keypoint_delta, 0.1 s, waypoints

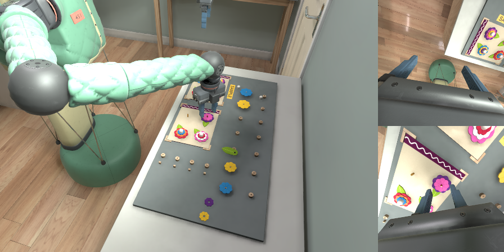R 75 683 732, 0 100 0, 87 -1 49, 44. L 81 531 1193, 0 100 0, -21 0 -98, 110. Camera 739, 0 72 69, 100 0 0

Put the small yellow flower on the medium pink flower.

R496496450509499505492500495 L500500500500500500500500500
